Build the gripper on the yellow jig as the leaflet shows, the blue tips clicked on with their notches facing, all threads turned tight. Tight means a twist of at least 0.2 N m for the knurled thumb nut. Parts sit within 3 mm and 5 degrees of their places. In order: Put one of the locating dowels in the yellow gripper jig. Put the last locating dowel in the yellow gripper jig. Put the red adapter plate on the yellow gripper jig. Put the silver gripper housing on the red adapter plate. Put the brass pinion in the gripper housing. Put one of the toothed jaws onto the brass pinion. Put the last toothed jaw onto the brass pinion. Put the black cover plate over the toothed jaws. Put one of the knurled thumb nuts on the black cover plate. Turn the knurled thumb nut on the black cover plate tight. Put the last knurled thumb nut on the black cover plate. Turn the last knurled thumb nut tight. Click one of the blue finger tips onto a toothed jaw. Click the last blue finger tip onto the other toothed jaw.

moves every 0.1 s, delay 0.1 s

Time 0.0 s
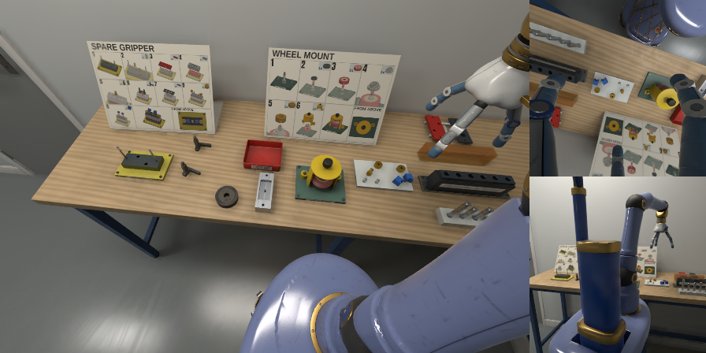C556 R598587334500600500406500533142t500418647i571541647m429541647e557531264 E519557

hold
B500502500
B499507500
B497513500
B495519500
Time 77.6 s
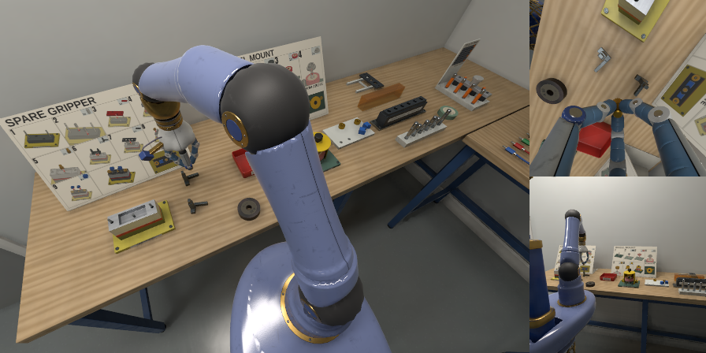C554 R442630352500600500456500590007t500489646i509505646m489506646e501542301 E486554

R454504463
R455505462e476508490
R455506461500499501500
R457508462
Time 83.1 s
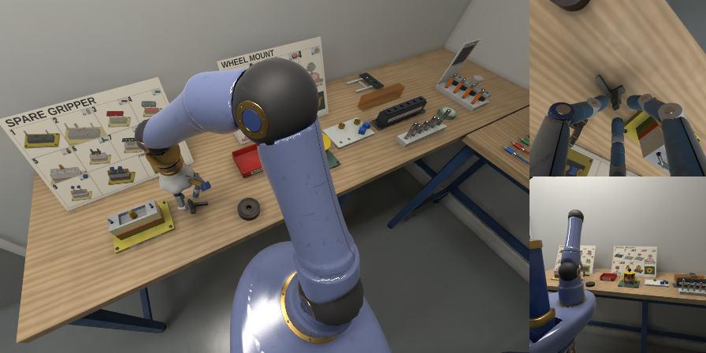C554 R443649335500600499421500439030t500477647i520511647m481511647e504542304 E486554

R500514500
R500512500
R500510500
hold
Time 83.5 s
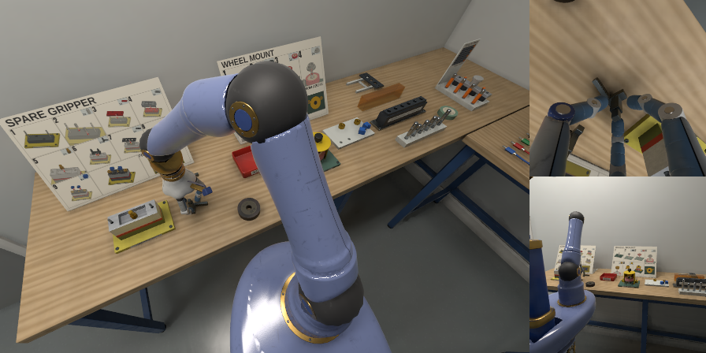C554 R443655336500600499420500439030t500477647i520511647m481511647e501544306 E486554

R500501500
hold
hold
Rt500503500i497498500m503498500
Rt500506500i495497500m505497500
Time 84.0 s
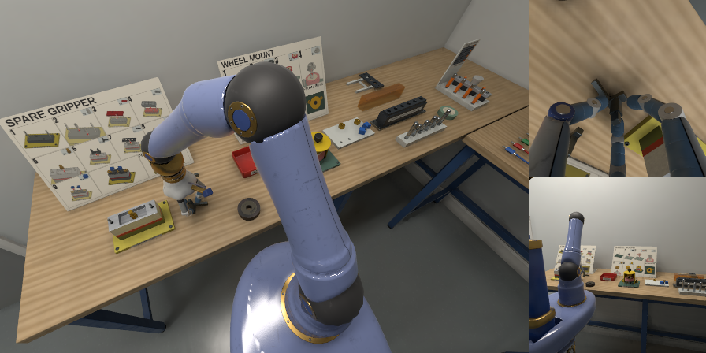C554 R443656335500600499420500439029t500477647i520511647m481511647e501545307 E486554

Rm505497500
Rt500506500i495497500m505497500
Rt500506500i495497500m505497500
Rt500506500i495497500m505497500
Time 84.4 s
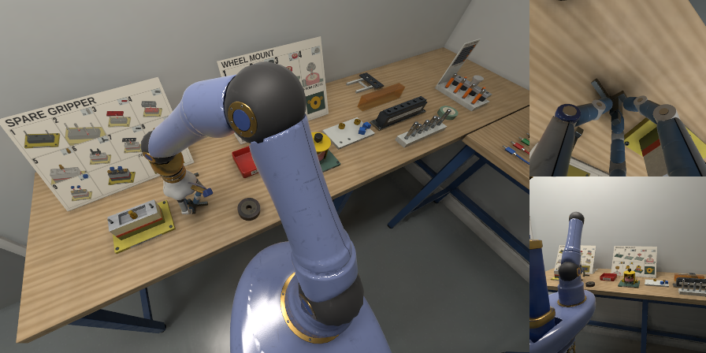C554 R443656335500600499420500439016t500484647i514508647m486508647e501545307 E486554

Rt500501499i495497499
Rt500500499i494497499m501499499
Rt500502499i499500499m503498498
Rt500508498i495497497m508495496
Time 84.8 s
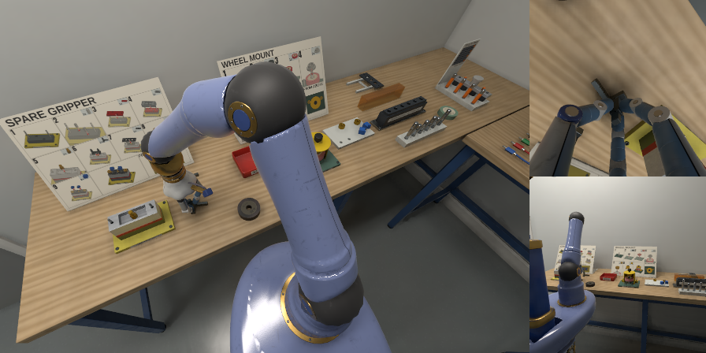C554 R443656335500600500420500439011t500485647i510506647m488507648e501545307 E486554

Rt500511496i491495495m513492494
Ri491495494m512492493
hold
Ri491495495
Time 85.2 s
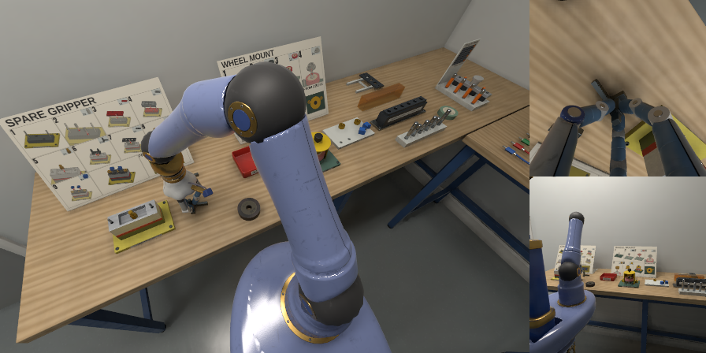C554 R443656335500600500420500439008t500487647i509505646m489507647e501545307 E486554

hold
hold
R499489498500499500500
R498479494501499500500
R493472482502497501500
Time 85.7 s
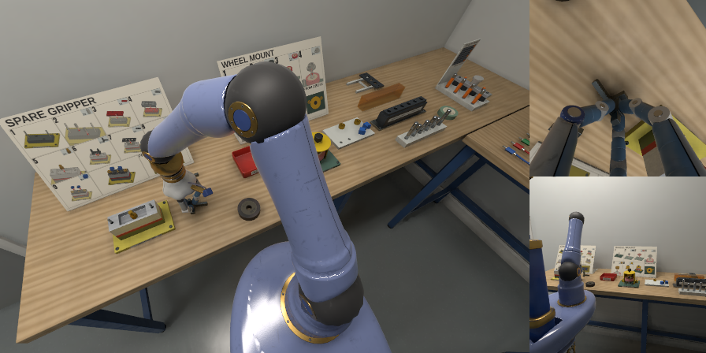C554 R443656335500600499421500439008t500487647i509505646m489507647e502544306 E486554

R486468469503495501500t500510495m511490493
R478468462504493501500t500511494i489494494m512489492
R471469461504492501500t500512494i488494493m514489491
R463471468505491501500i488493493m514488491
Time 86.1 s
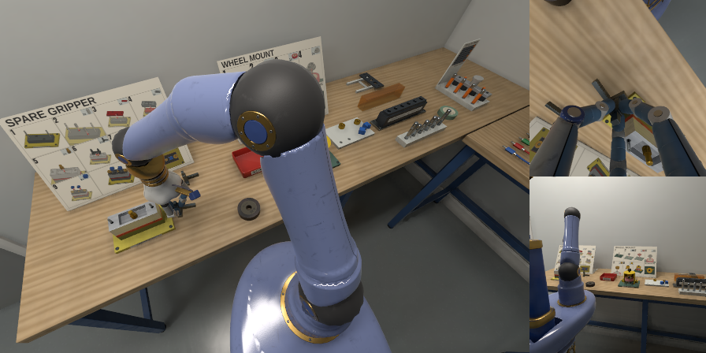C554 R437642324498600504425502434008t500487647i509505646m489507647e504539296 E486554

R456474478506491502500t500512494
R449479489505491502500
R447485499505491501500
R454495507505492501500
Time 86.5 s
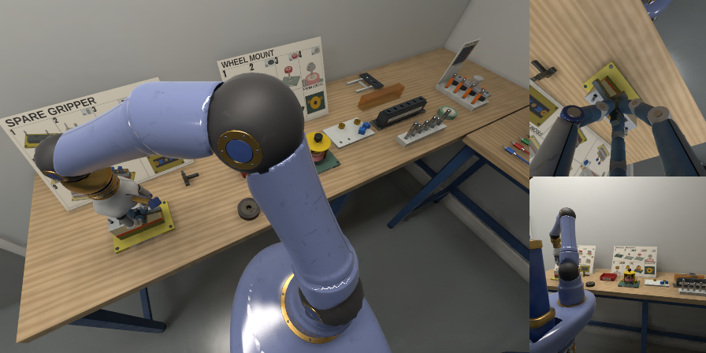C554 R418630314495599512435506424008t500487647i509505646m489507647e496541293 E486554

R463503510504494501500
R479510507503497501500
R493514503
R500510501
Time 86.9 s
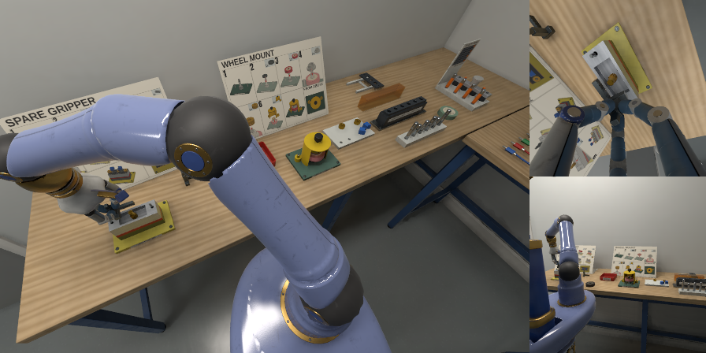C554 R403630316494598516442510419008t500487647i509505646m489507647e485549296 E486554

hold
hold
hold
R501503500500499501500
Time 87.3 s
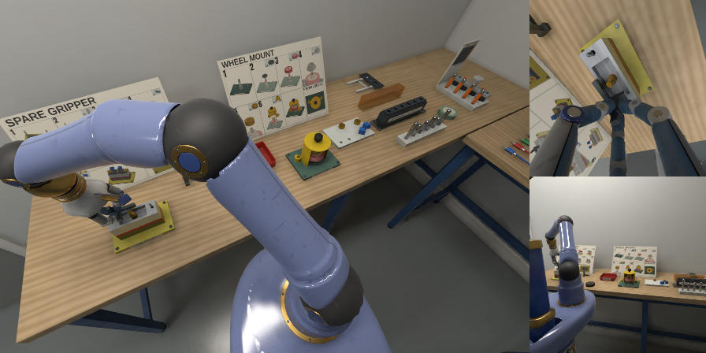C554 R402633317493598517442510419008t500487647i509505646m489507647e484549297 E486554

R501506500499498501500
R501507500
R500505500
R500503499
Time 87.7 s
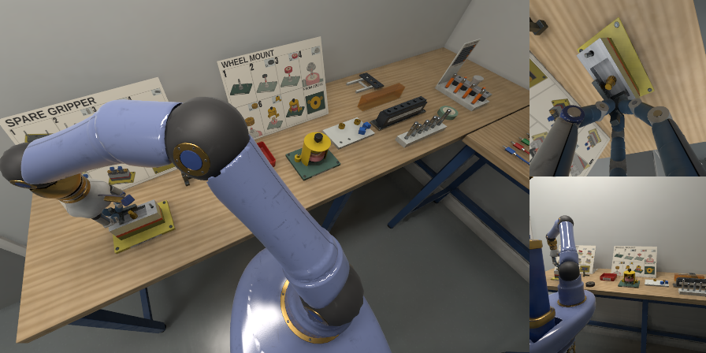C554 R402636317492598516443509418008t500487647i509505646m489507647e484549297 E486554

R501501499i489494493m514487490
R502500498
R502500498
R500501500497499499500
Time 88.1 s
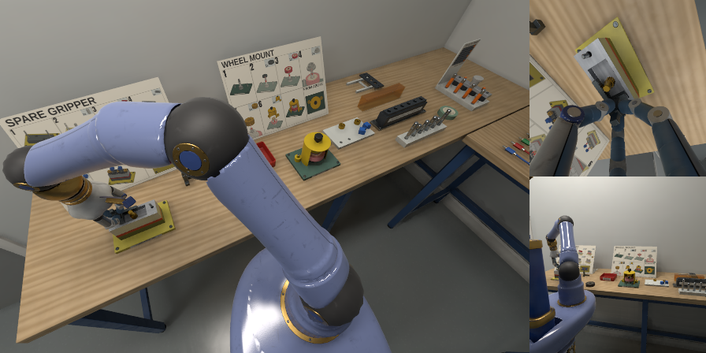C554 R402637316492598516443509418008t500487647i508505646m489507647e484549297 E486554

R499503503494499497500
R498505504493500496500
R498506504493500496500
R499506503494500498500
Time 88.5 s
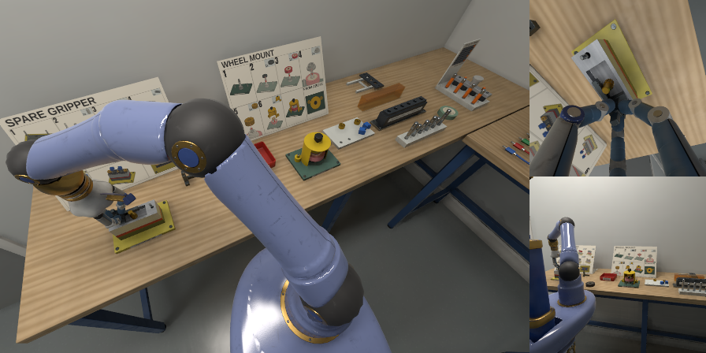C554 R402638317496599510444505417008t500487647i508505646m489507647e482552300 E486554

R499505502497500499500
hold
hold
Rt500513493i490494494
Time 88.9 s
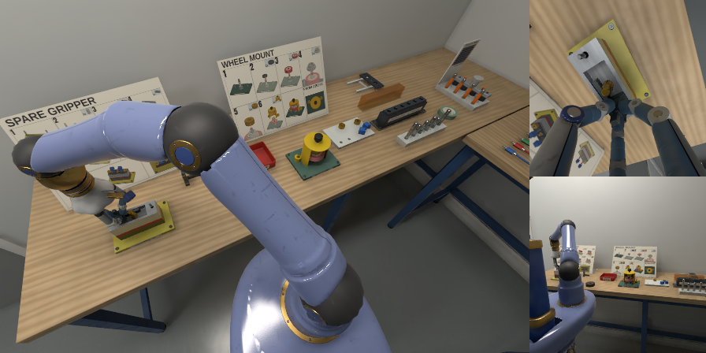C554 R402640317498600504444502417008t500487647i508505646m489507647e480555303 E486554

hold
R500500500t500510495i492496496m511490493
Rt500503499i497499499m504496498
Rt500499500i501500500m499500500
Rt500499500i501501500m499501500
Rt500498499i502501499m499501499
Rt500498499m498501499
Rt500495500i505503500m495502500
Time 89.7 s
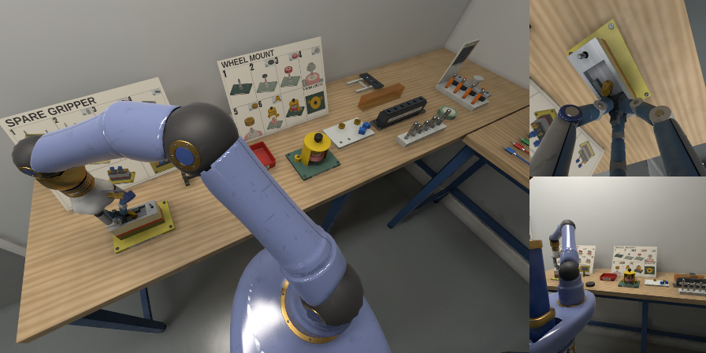C554 R402640317498600504444502417012t500484647i510506646m487508647e480555303 E486554

Rt500493500i508505501m493503500
Rt500495500m495502500
hold
R500498500
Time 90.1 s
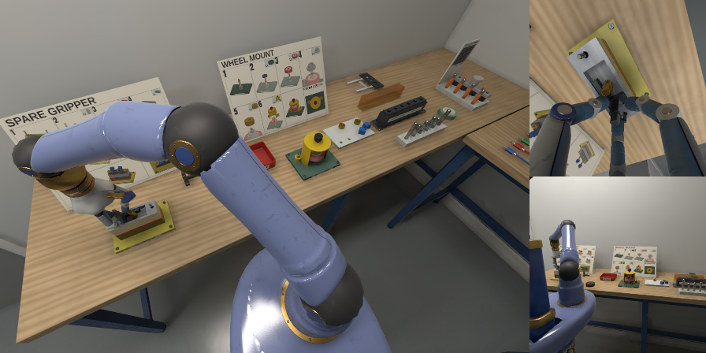C554 R402640318498600504444502417026t500478647i517510646m481511647e480555303 E486554

R500491500
R500483500
R501478501
R503478504
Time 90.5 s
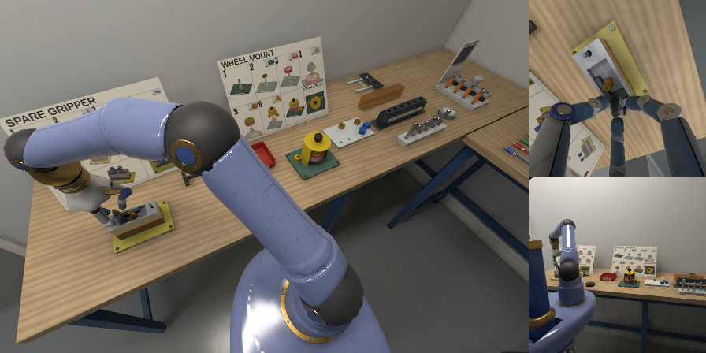C554 R401637318498600504444502417028t500478647i518511647m481511647e481555303 E486554

R510486514499500499500
R517496524499499499500
R524504534499498500500
R529508540499498500500
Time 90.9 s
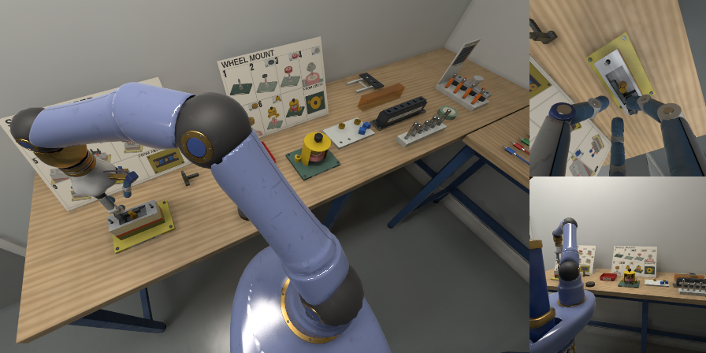C554 R407631325498600503445502417028t500478647i518511647m481511647e485553304 E486554

R530512542498499499500
R531515543498499499500
R530517541499498499500
R530517540
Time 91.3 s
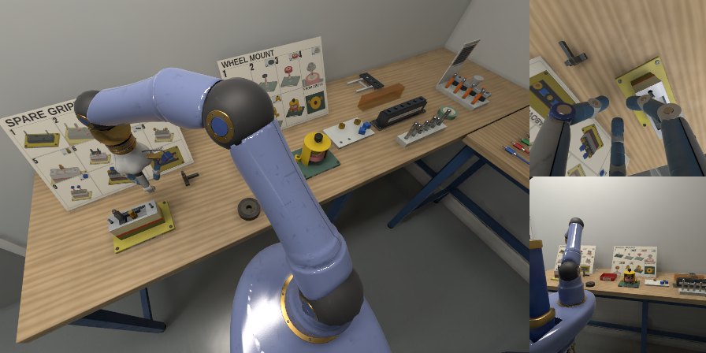C554 R420637344499600501447500415028t500478647i518511647m481511647e492552311 E486554

R527518538499499500500
R524519534499499500500
R518517525
R511513515500499500500
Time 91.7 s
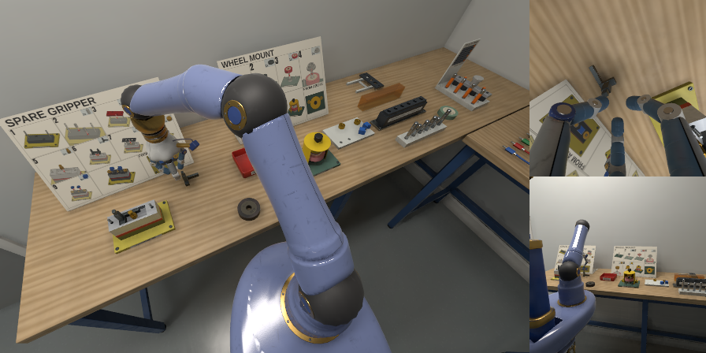C554 R431645359499600499448499414028t500478647i518511647m481511647e497555319 E486554

R505507506
hold
R500500500
hold
R500501500500501500500t500499500i501501500m499501500
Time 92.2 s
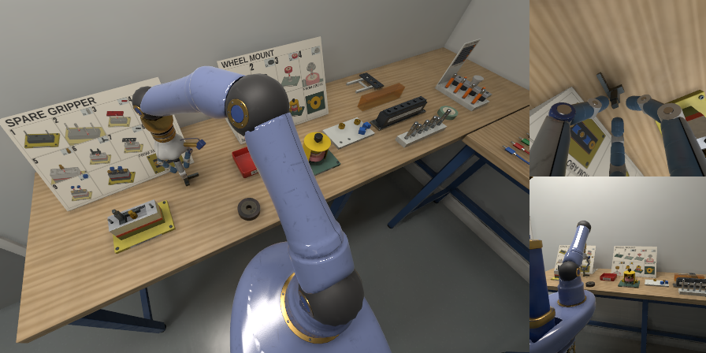C554 R433647362499600499449499414028t500478647i518511647m481511647e498557322 E486554

R499506500501504499500
R498512501501507499500
R498514501500506500500i501500500
R499514500500504500500
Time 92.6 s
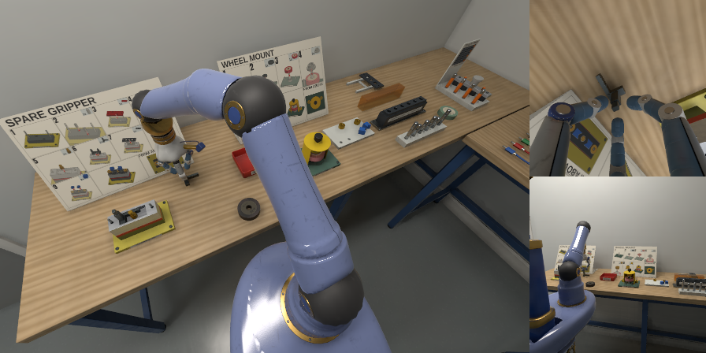C554 R432650362500600500444500417030t500477647i519511647m480512647e497558322 E486554

R500512500
R500510500
R501506500
hold
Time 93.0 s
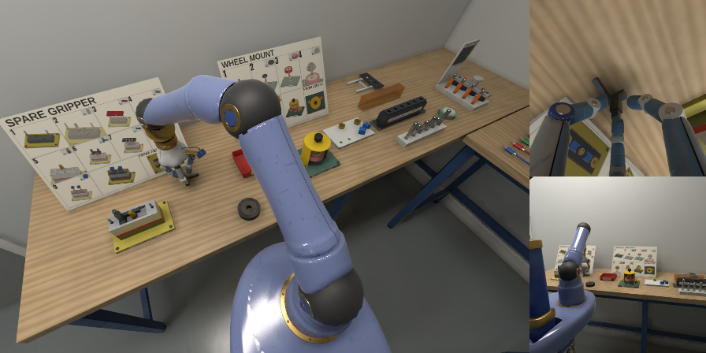C554 R432656362500600500441500419030t500477647i520511647m480512647e495560323 E486554

hold
hold
Rt500505500i496498500m505497500
hold
Rt500505500i496498500m505497499
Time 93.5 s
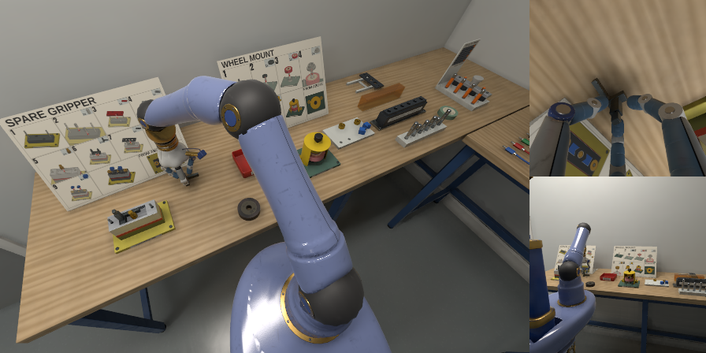C554 R432656362500600500441500419028t500478647i519511647m481511647e495560323 E486554

Rt500505500i495497500m506497499
Rt500505500m505497500
Rt500505500i495497500
Rt500500499i495497500
